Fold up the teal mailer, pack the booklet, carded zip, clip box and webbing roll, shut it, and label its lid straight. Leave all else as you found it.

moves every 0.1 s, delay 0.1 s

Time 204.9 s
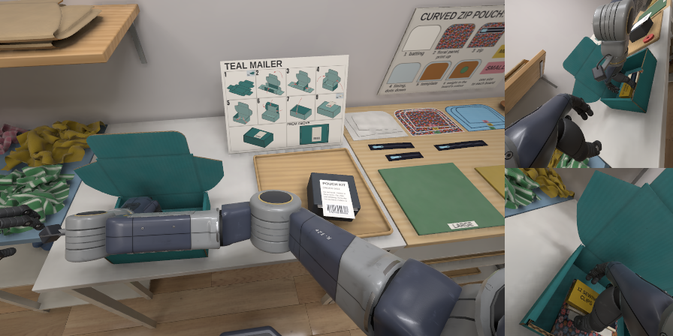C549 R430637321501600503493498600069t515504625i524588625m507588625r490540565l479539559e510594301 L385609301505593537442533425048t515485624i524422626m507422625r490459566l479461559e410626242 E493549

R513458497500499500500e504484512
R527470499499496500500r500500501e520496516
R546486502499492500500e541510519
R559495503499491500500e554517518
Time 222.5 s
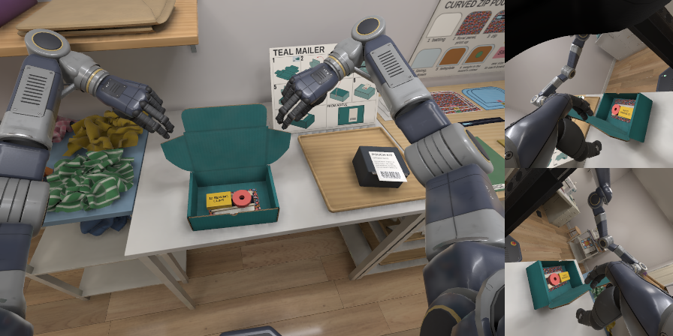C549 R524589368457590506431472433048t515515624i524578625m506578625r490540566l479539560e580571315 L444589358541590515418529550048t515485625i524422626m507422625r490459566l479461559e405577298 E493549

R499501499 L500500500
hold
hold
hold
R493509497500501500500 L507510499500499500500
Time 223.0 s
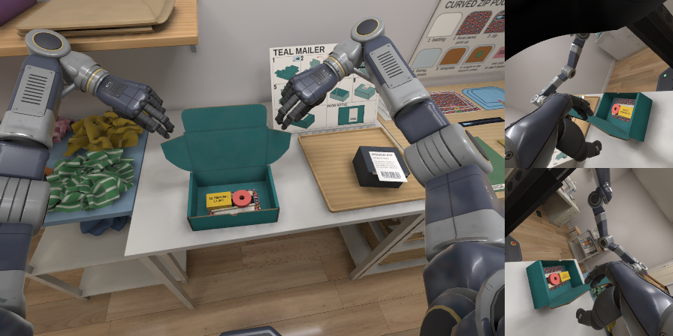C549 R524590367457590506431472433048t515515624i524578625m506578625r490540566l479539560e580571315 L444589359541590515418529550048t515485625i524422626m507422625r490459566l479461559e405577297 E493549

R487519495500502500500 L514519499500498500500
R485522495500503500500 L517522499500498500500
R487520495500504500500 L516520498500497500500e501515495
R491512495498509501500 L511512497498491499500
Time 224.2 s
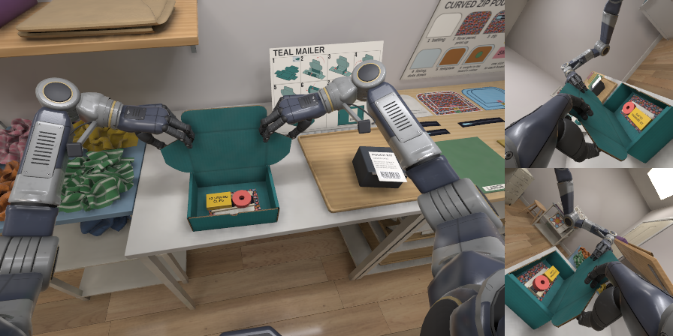C549 R515600363455588512412458478050t513513624i524578625m507578625r490540566l479539560e591592301 L453600356541588521409542503049t513486624i524422626m507422625r490459566l479461559e402601283 E493549

R496498493495515509500t503503500 L505498494497485489500t503497500
R496498492495515510500t504504500 L506498494497485489500t504496500
R496498493495515510500 L506498494497485489500t504495500
R495498494496515510500t504505500 L506498496499485489500t504495500e509521478
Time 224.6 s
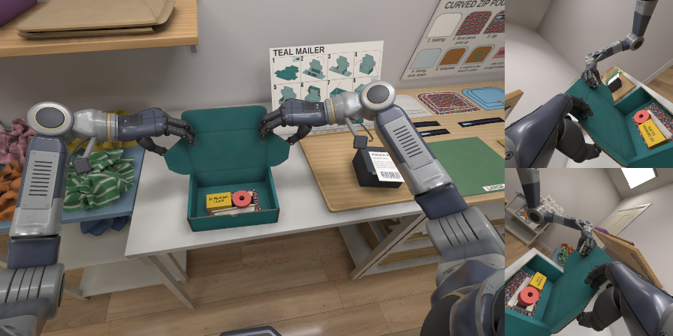C549 R513599360447583516416446502050t513513624i524578625m506578625r490540566l479539560e594601292 L456598354548583527418554479050t513487624i524422626m506422625r490459566l479461559e404611274 E493549

R495499495498516510500t504506500 L506498497501485490500t504494500
R495500496500516510500m500501500 L505499497502484491500
R494500496500516510500t503506500e494522475 L506500497503484490500t504493500
R494499496500516510500 L507499498503484490500
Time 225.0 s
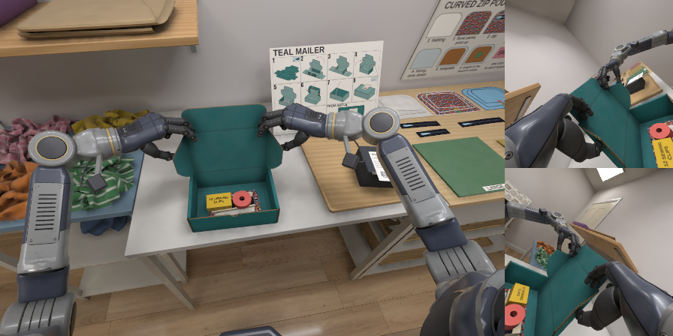C549 R511598359440575527428434523049t515514624i524578625m506578625r490540566l479539560e593611281 L458597353553575539435565462050t515486625i524422626m506422625r490459566l479461559e409621264 E493549

R495499497500516509500t502505500 L506499498502484491500t503494499
R497500497500516507500t502505500 L504500498502484493500
R499501497501517505500 L502501498502483495500
R500500497501518504500 L501500497502482496500
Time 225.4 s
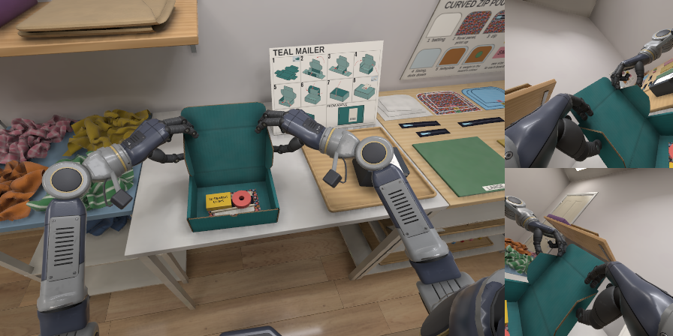C549 R510597359439567542446426539047t516517625i524578625m506579625r490540566l479539560e588620270 L459597354551567555456575450046t516483624i524422626m506422625r490459566l479461559e420629253 E493549

R500500497501518504500t502503500 L501500497501482497500
R500500498501518503500t502502500 L500500498501482497500t502498500
R500500498501518503500 L500500498501482497500t502499500
R500500498500518503500t502501500 L500501498501482497500t501500500
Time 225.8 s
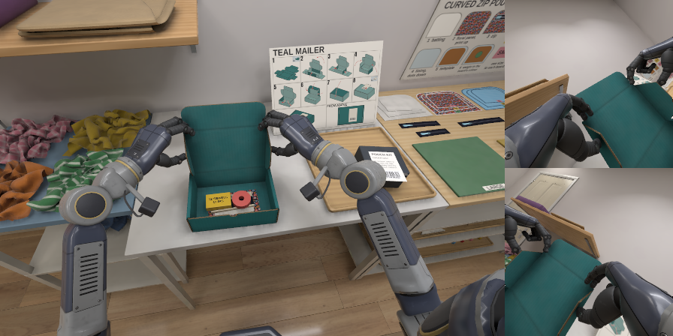C549 R510597359449562559463422551046t515517625i524578625m506579625r490540566l479539560e577628260 L458597354537563568475578442045t516482624i524422626m506422625r490459566l479461559e431633245 E493549

R501501498499519503500 L500501498500482497500
R501502498498519503500 L500501498500482497500t501500501
R501502498498518503500t502501500 L500501498500482497500t501500501
R501503498498518503500t501500500 L500501498499482496500t501501501
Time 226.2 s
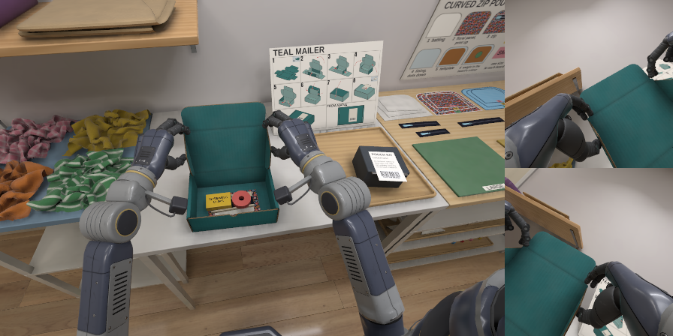C549 R512596359464560571484421559046t515517625i524578625m506579625r490540566l479539560e559634252 L457597353520561577497579438046t515483624i524422626m506422625r490459566l479461559e439635238 E493549

R501503498497518504500 L500501498499482495500
R502502499495516506500 L499502499498484493500
R503502500494515508500t502499500 L498502499496486491500
R504503500493514510500 L497502500495486489500t502501500
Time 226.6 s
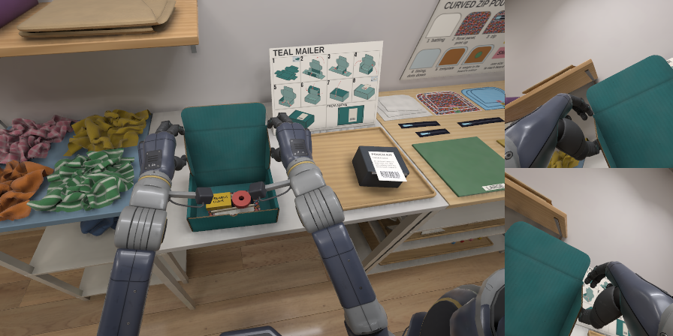C549 R513597359478562575506424564046t515517625i524578625m506579625r490540566l479539560e556635252 L456597353506561579520577439047t515483625i524422626m506422625r490459566l479461559e440635238 E493549

R504503500492513511500t502498500 L497503500495487488500
R504503500492513511500 L497503499495488487500t502501499
R504503500491512511500 L496503499494488487500t502502499
R504503500491508511500 L497503500494492488500
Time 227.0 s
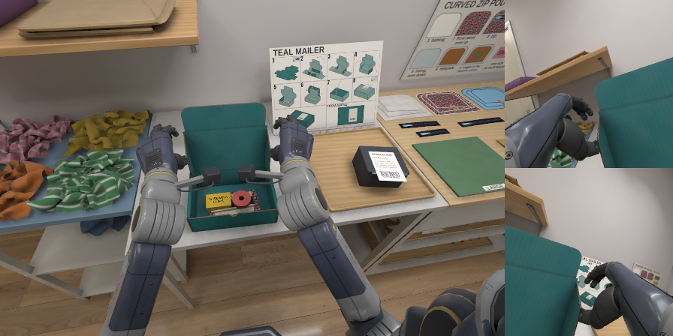C549 R515598359481566573531434568047t515516624i524578625m506579625r490540566l479539560e557634260 L454598352503566575545566440047t515483625i524422626m506422625r490459566l479461559e438634245 E493549

R503503501491503511500 L498503501494497487500
R502504502491497511500t502499500 L497504501494503486500
R502504503491493512500 L498504502494508486500
R502504503491491512500 L498503502494510486500t501502501
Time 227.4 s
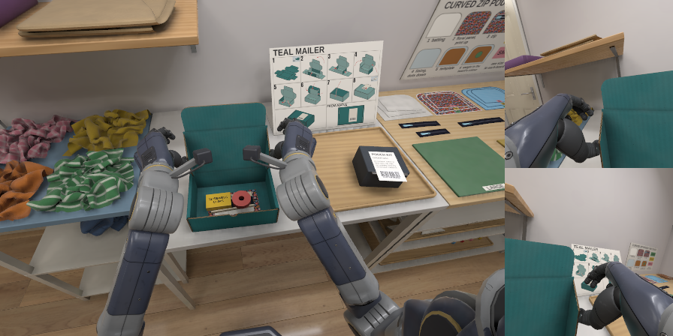C549 R516600359472571564545450574047t515516624i524578625m506579625r490540566l479539560e558632266 L453600353513571569560549437047t515484624i524422626m506422625r490459566l479461559e437633251 E493549

R502503503491490513500t502498500e510497504 L498503503495510486500
R502503503492489513500 L498504503495510486500
R501504503492489513500 L498504503495511486500e490497504
R500504503492488511500 L499504503495512487500e488497505
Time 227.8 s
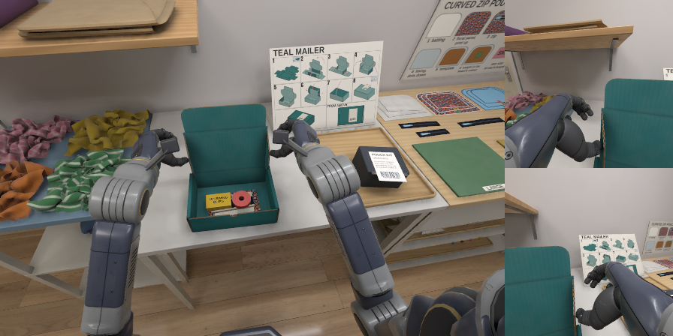C549 R516602361449571549541470586048t515515624i524578625m506579625r490540566l479539560e561631267 L453602354539571559558530425048t515484624i524422626m506422625r490459566l479461559e435633253 E493549

R499503503493486510500 L500503503496513488500
R498502503494485509500 L501502503496515490500
R497502503495484508500 L502502503496516491500
R496502503495484507500 L502502503497516492500
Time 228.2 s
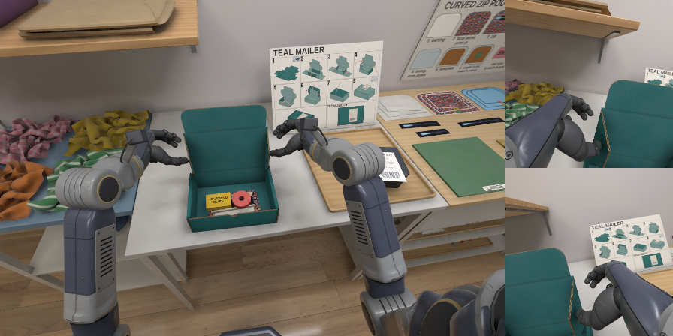C549 R515604362431566529525485596048t515515624i524578625m506579625r490540566l479539560e566630270 L453603355562566543545515412048t515485624i524422626m506422625r490459566l479461559e430631256 E493549

R496502502494484507500 L503502504497516492500
R496501502495484507500 L504502504497517492500
R495501503496484506500 L505501504497517493500t502501500
R492501503496483505500 L506500504498517494500
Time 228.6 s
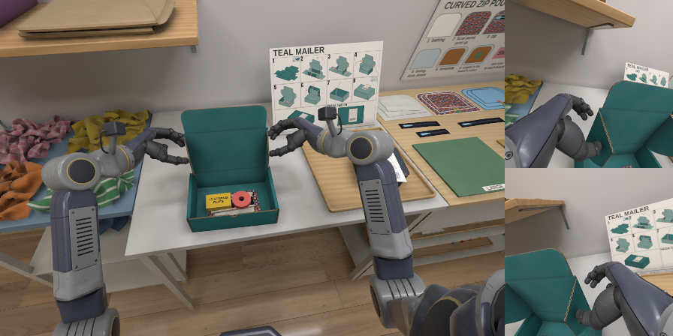C549 R513604363420559505501494600049t515515624i524578625m506579625r490540566l479539560e570626275 L455604356578559521522506403048t515485624i524422626m506422625r490459566l479461559e425628261 E493549

R490500502497483504500t501500500 L508500504499516495500
R494499500499490502500 L506500502499510498500
Rt501501500
R500499498500500500500 Lt502499500
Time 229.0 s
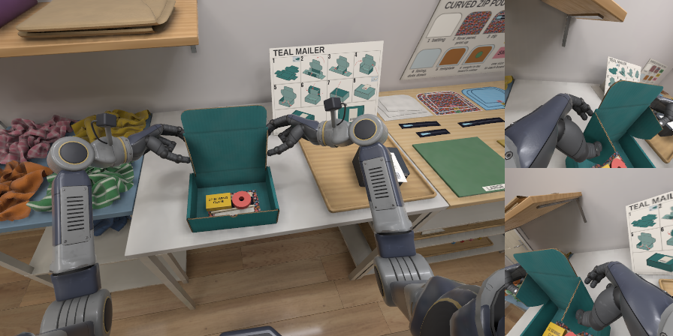C549 R510605363418555484479498598049t515514624i524578625m506579625r490540566l479539560e573622282 L458605357584554502501502400050t515486624i524422626m506422625r490459566l479461559e421624267 E493549

hold
R499500499 Lt502498500
Rt501504500i500496500m500496500 Lt501495500i500505500m500504500
R496500498t500505500i500495500m500495500 L503499499t500495500m500505500
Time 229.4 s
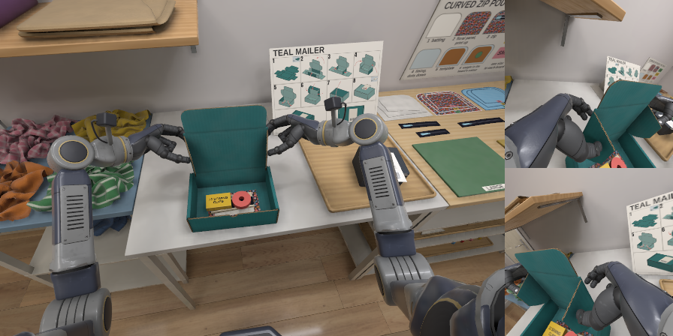C549 R510605363418555484479498598049t515515624i524578625m506579625r490540566l479539560e573622283 L458604357584555502501502400049t515486624i524422626m506422625r490459566l479461559e421624268 E493549

R493499497500499500500t500505500i500495500m500495500 L507499500500501500500t500495500i500505500m500505500
R492499497t500504500i500495500m500495500 L508499500t500495500i500506500m500505500
R493499498t501504500i500495500m500495500 L508499500i500506500m500505500
R493498500t501504500i500495500m500495500 L508498501t501501500i500506500m500505500
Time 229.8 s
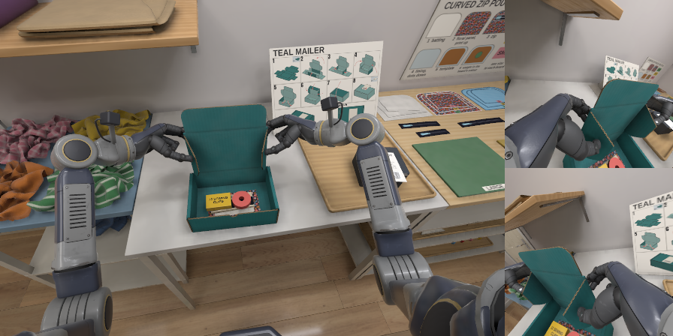C549 R508604363418555483478498598038t514519624i524572625m506573625r490540566l479539560e572622283 L460604358584555501499502400039t514482624i524428626m506428625r490459566l479461559e421624268 E493549

R492498501t501499500i500495500m500495500 L507498502i500506500m500505500
R492499501i500495500m500495500 L507499503i500501500m500505500
R492499501i500495500m500495500 L507499503m500505500
R494499502i500495500m500495500 L506499503m500505500
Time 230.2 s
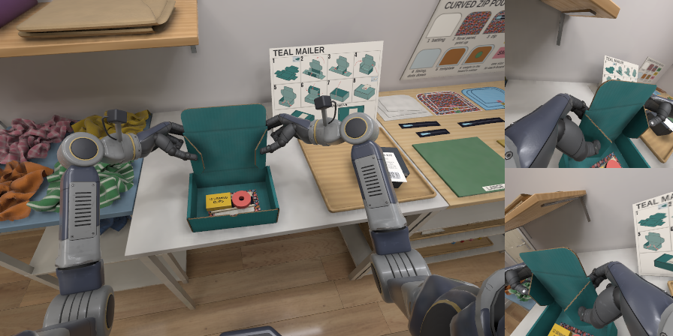C549 R505604363418555483478498598032t513519624i524566625m506566625r490540566l479539560e571622284 L463604359584555501500502400034t513483624i524435626m506434625r490459566l479461559e422624269 E493549

R495499502i500499500m500495500 L505499503m500505500
R495499502i500501500m500495500 L504499503m500505500
R495499501m500495500 L503499503500500499500m500505500
R496499501t502508499i499496499m500498499 L502499502t502491499i499504499m500502499
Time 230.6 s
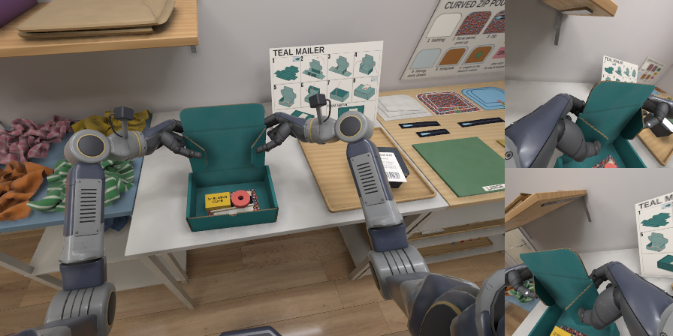C549 R503604365418555483478498598029t513518624i524563625m506560625r490540566l479539560e571621286 L465604360584555501499502400032t514484624i524433626m506440625r490459566l479461559e422623270 E493549

Rt503510499i499495499m500498498r500500499l500500499 L502499501t502478496i499510497m500505496r500500498l500499498
R498499500t503511499i499494499m500498498r500500498l500501498 L502499500t503468492i498514496m500510494r500500497l501500497
Rt502509499i500496499m500496499r500500497 L502499500t503472492i499512496m499512494r500500497l501499497
Rt501509499i500496499m500495499l501501498 Lt501486496i499510497m499513495r500500497l501499498
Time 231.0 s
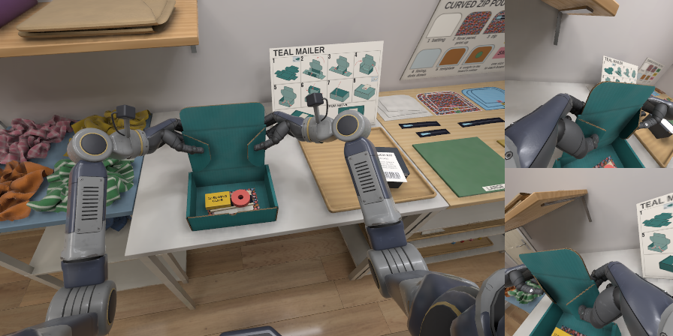C549 R502604365418555483478498598021t514523624i523560625m506558624r490540565l478539559e570620286 L466604361584554500499502400010t515468622i523442623m506445623r490459563l479461558e422623271 E493549

R500499499t501509499i500495499m500495499r500501498l501500498 Lt500489496i499509497m499513495r500500497l500500498
Rt500510498i499494499m499494498r500501498l500500498 Lt500492498i499507498m500511496l500500498
R500499499t500511498i499494499m499494499r500501497l500500498 Lt500489497i499507499m500511496r500500497l500500498
R500499499500499500500t500511497i499494498m500494498l500500498 Lt501487496l500499498
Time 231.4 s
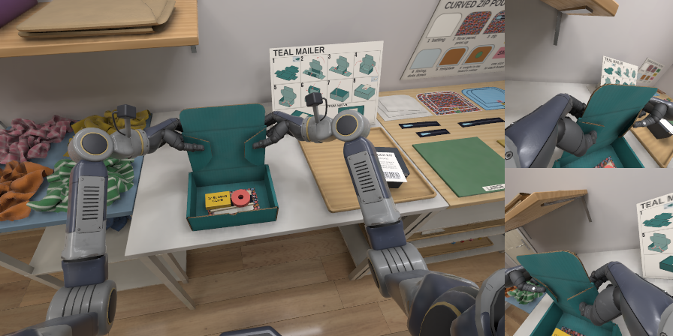C549 R501604365418555483478498598012t514528624i523556624m506554624r490541562l479540556e570620286 L466603362584554500499502400004t515467622i523447623m506449623r490459560l479460555e422623271 E493549

Rt501511497i499494498m500494498r499501498l500501498 Lt500484495i499507498m498511495r500499497l500499498
Rt500511497i499494499m500494498r499501498l500501498
Rt500512497i499494499m499494498 L500499498
Rt500514496i499493498m499493498r500501498l500500499 Lt500482495i499507498m498512495r499499499l500499499
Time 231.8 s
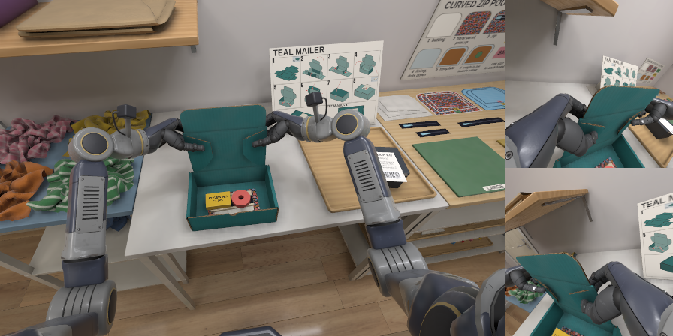C549 R501604365418555482477498597004t514532623i522552624m506550623r490542559l478541554e570620287 L466603362584554500499502400004t515468623i523448624m507450624r490459557l478459552e422623271 E493549

Rt501517495i499492497m499492497l500500499
Rt501518494i499491497m500491496r500501498l500501499
Rt501519494l500501499
R500500493504500502500t501520493 L500500494503501499500
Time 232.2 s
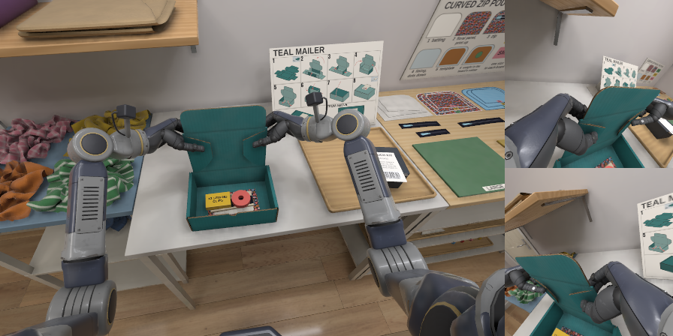C549 R502604366418555482478498597002t514532624i523550624m506549624r490543557l478541552e571620287 L466603361584554501499502400004t515468624i523449624m507450625r490458556l478458551e422623271 E493549

R500501484510500504500t501522492i497491496l501500499 L500501485507503496500t501480493m498512493r500499499
R500503477514500505500t501524491i497490496m497490496e494520468 L500504478509505493500t500481493m498511493
R501505474516499505500t501525490m497490495 L501507476510506492500
R501509475516498505500t501526490i497489495m499488494 L502509478510507492500t501478492i498507497m497512493
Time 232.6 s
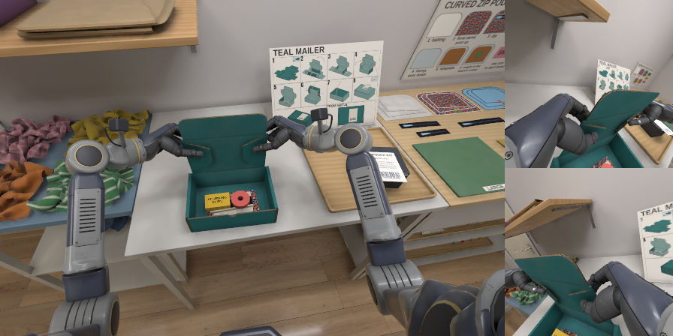C549 R502604360415552490478484596002t514532624i523550625m506549624r490543556l478542551e569626278 L466604356587549501495511401004t515469624i523449624m508451625r490457556l478458551e425627265 E493549

R502512477515499505500t502527489m502487492 L502511479509507492500t501474490i498507497m496514492
R502516479514499505500t502528488i496489494 L502515480509508492500t501471488i498507496m496515491
R501518480515498505500 L502517482510509493500
R501520482515497505500 L502520484510509494500t503470488i499505498
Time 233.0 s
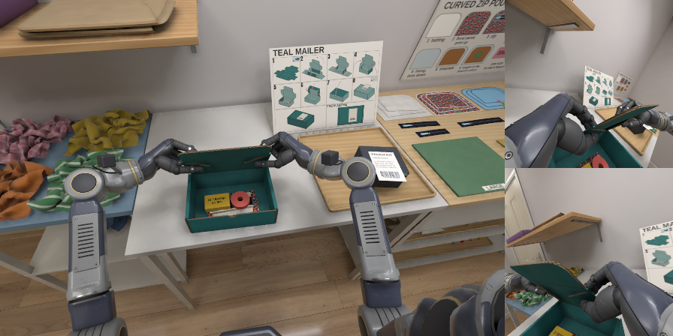C549 R503607351412547501480460589002t514532624i523549624m506549625r490543556l478542551e561633261 L467607347593538499488527405004t514470624i522452623m508450625r490457556l478458551e430631256 E493549

R501522484515497505500 L502523486509510494500i499503499m498515493
R500519489511498503500 L502519490506509496500
R500511496505499501500 L503511496502505499500t507470488i500502499m498518490
hold
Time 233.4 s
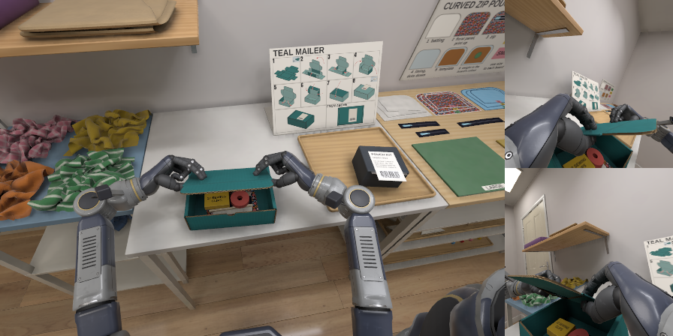C548 R503614345409540508481440577002t513532624i520548623m507550625r490543556l478542551e553635249 L467613341595529494481544412005t509469624i521454622m506445627r490457556l478458551e433633252 E493549

hold
Ri500491496
Rt500515495i500495498m498492496 L503504500t509471488i499500499m498520489
Rt499500500i499500500m500499500
Rt500499500i499502500m500501500
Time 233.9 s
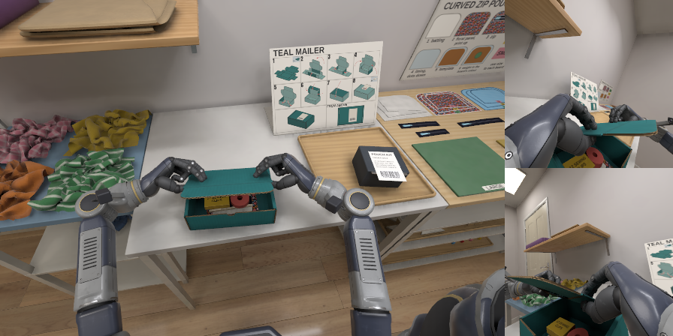C548 R503614344408539509481438576002t513531624i522547623m507551625r490543556l478542551e552635248 L467614341596529494481545413005t511469624i522454622m507445626r490457556l478458551e433633252 E493549

Rt500498500i500503500m501503500 Li500502500m496521489
Rt500497500i500504500m500504500 Lt508472489m496522488
Rt501494500i500510501m501512500r500499502l500499501 L504502499498502501500
Rt502487499i500523501m500517499r500500504l501497503
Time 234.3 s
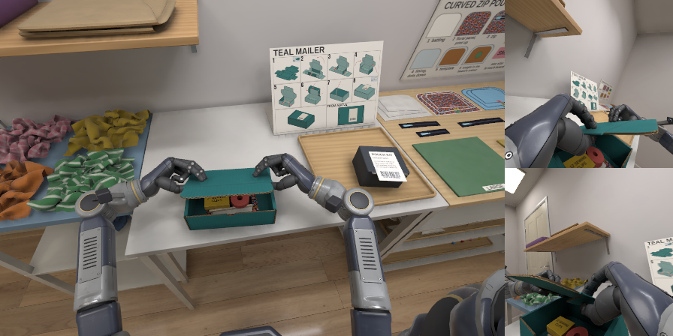C549 R503615344409540508480439577011t512527624i521551624m508555625r490543556l478542551e553635248 L467614341595529493480544412005t511468623i522453622m508445627r490457556l478458551e433633251 E493549

Rt503484499i501520501m499520499r500499504l500498505 L503504499
Rt503486499i502514500m499513500l500499503
Rt503492500i502506501m499505501r500497504l500500502 Lt511472489i499501499
Rr500498504l501500502
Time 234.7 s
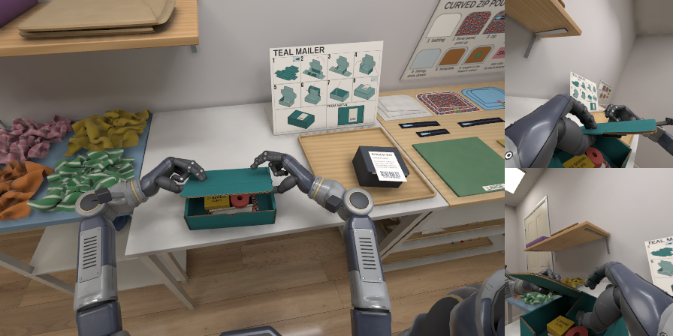C549 R503615344409540508480439577049t514510623i522573625m507575624r490542561l478539555e553635248 L467614341596529493480545413005t511468623i522453623m507444627r490457556l478458551e433633252 E493549

Rt502501500r500499505
Rt501503501r500500502l500500502
Rt501504501r500500502l500500502 Lm497523487
Rt501505501
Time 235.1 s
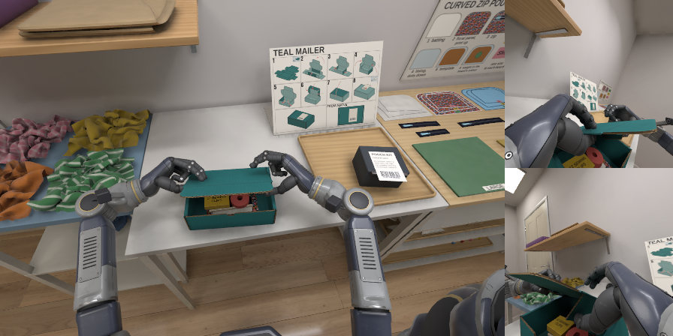C549 R503615344409540508480439577053t516508624i523576626m507576625r490540565l479539557e553635248 L467614341596528493480545413005t511468623i522452622m507444627r490457556l478458551e433633252 E493549

Rt501506500l501500502
Rt500506500 Lt511472489m497524486
Rt500506500
Rt499505500
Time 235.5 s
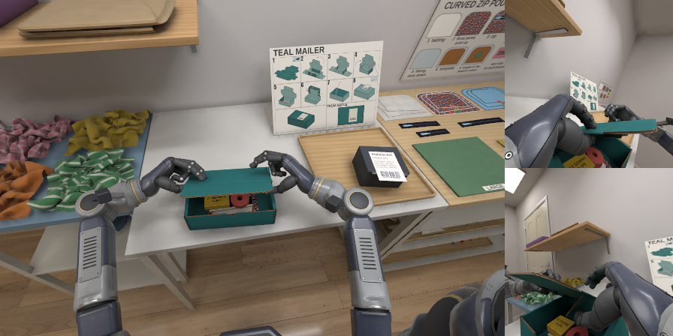C549 R503615344409540508480439577049t516511624i523576626m507576625r490540567l479539560e553635248 L467614341596529493480545413005t512468624i522452622m508444627r490457556l478458551e433633251 E493549

Rt499505500
R502500499 Lt513472489
R504500499
R505499499
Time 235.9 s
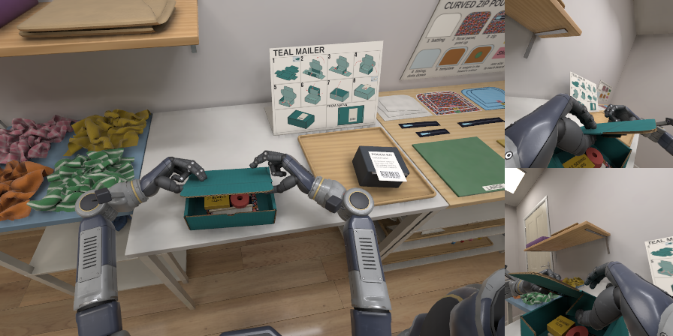C549 R503616344409540508480439577046t515515625i523576626m507576625r490540567l479539560e552635248 L467614341596528493480545413005t511468624i522452622m507444627r490457556l478458551e433633252 E493549

R505499499 Li500501500m497525485
R514498499499500500500
R529496499499501498500
R538493499498502495500 Lm497526484
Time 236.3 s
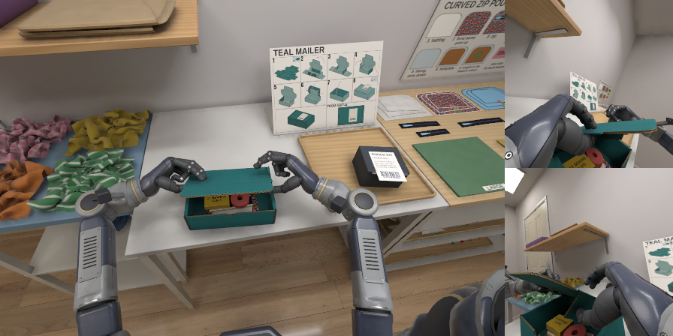C549 R507615344409540508480440577045t515516625i523576626m507576625r490540567l479539560e553635248 L467614341596528493480545413005t512468624i522452623m508444627r490457556l478458551e433633252 E493549

R538490499495502491500t500500499
R528491500495502490500t500501500
R513496500497501495500 Lt514472488
hold
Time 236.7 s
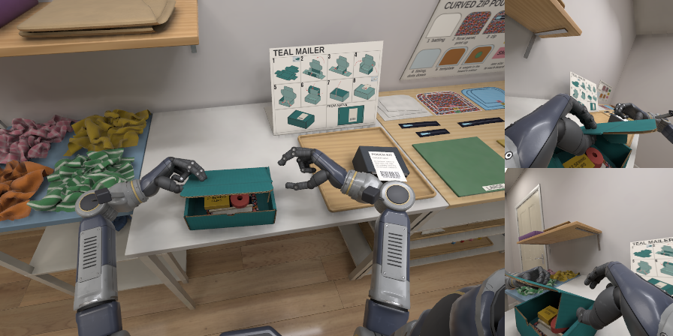C549 R522612344414550508477447581043t515517624i523576626m507576625r490540567l479539560e556635252 L467614341596528493480545413005t512469624i522452623m507444627r490457556l478458551e433633252 E493549

hold
hold
R496491494499498492500t500507500i501492500m500492500
R491482488497496485500t500512500i501487500m500488500 Lt515472488i501500500
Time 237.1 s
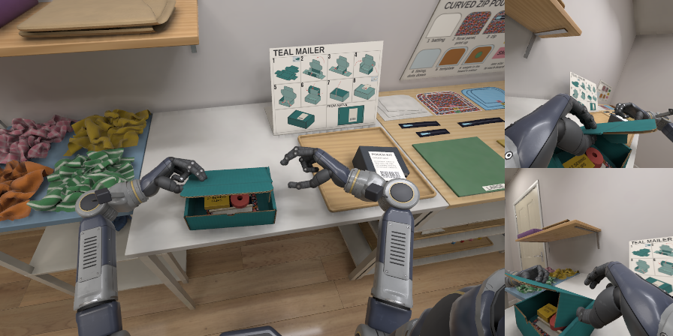C549 R523612344414551508476448582043t515518624i523576626m507576625r490540567l479539560e557635253 L467614341596528493480545413005t512469624i522452623m507444627r490457556l478458551e433633252 E493549

R490479486496496483500t500512500i500486500m500488500
R490479487496496483500t500511500i500493500m499488500
R490480487497496482500i500493500m499494500e528487531
R490480487497496482500m500495500
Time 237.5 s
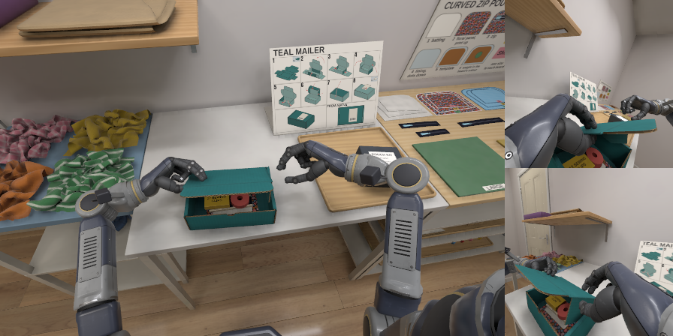C549 R519604338429571500460460582016t515531625i524561626m507562626r490540567l479539560e564632262 L467614341596528493480545413006t512469624i523452623m507444627r490457556l478458551e433633252 E493549

R490480487496496483500t500502499i499497499m500498499
R489480486496496483500t500509497i499494498m500494498r500501498l500500498
R485481486498496483500t500502500i500500499m500499500r500500499l500500499
R479484487500496484500 Lt516472488i500499500
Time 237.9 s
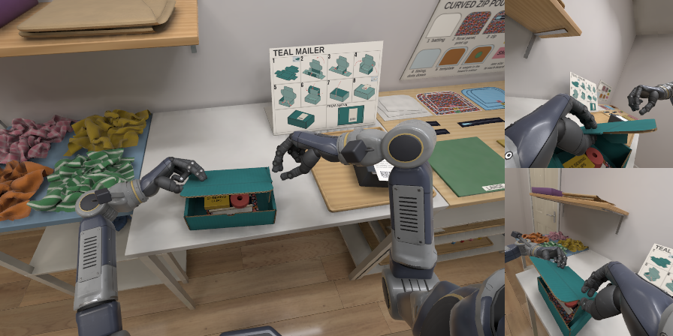C549 R515596332452587491446478581004t515537624i523556625m506556625r490540566l479539559e576623279 L467614341596528493480545413006t512469624i523452623m507444627r490457556l478458551e433633252 E493549

R466489486504498485500i500502501r500500501l500500501
R454494486508499485500m500501500
R448497485510499485500 Lt516473489i498508496
R448498487510500486500e464464541
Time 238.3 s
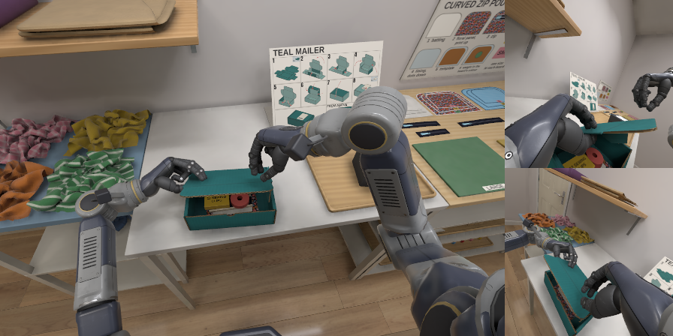C549 R501592327475597495439489579005t515537624i524557626m506556625r490540566l479539559e574609299 L467614341596528493480545413006t512469624i523451623m507444627r490457556l478458551e433633251 E493549

R449503492507500490500e462471530
R451509496505500495500
R459513495504500498500 Lt517472488i498505498
R470516493504500499500
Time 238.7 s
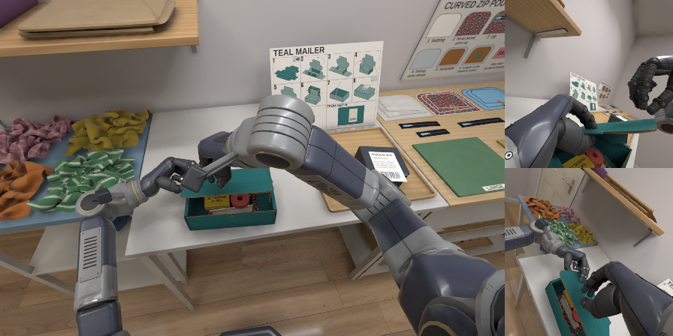C549 R479594324492599506438490577005t515537624i523557626m506557625r490540566l478539560e558596313 L467614341596528493480545413005t512469624i523454622m507444627r490457556l478458551e433633251 E493549

R485521489505500502500
R498524486506500505500
R504525489509500508500e524528479
R504525493512500510500t501497501 Lt517470488i499503499
